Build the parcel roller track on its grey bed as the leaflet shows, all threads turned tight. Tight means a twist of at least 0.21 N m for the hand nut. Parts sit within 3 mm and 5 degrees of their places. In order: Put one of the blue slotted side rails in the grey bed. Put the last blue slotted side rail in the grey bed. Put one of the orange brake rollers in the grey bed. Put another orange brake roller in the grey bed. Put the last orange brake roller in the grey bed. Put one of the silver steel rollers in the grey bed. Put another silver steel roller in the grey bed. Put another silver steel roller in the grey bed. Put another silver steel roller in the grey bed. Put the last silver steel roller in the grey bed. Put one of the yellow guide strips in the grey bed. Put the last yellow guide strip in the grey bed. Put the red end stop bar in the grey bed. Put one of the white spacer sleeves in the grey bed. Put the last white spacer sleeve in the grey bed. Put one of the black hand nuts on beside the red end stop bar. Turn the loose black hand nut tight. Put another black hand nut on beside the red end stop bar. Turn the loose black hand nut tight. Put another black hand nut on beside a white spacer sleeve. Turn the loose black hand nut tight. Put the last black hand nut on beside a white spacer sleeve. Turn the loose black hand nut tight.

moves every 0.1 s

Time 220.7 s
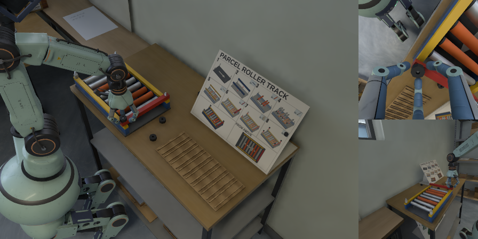C547 R448750479499600500561501579039t500472647i524514647m476514646e376647452

R500500501500440500500
R499500502500441500500
R499500502500441500500
R499500501500440499500
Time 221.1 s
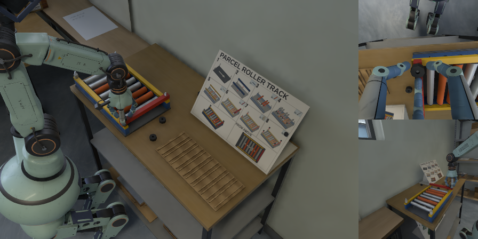C547 R448750480499600499476501597039t500472647i524514647m476514646e377647452

R499500500500441499500
R499500500500440500500
R499499500500441500500
R499500500500441500500
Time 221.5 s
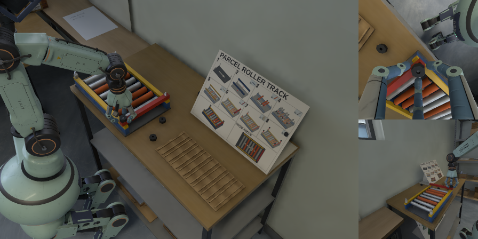C547 R448749480500600499409500542039t500472647i524514647m476514646e376647451

R499500500500444499500
R499500500500450499500
R499500499500469500500
hold
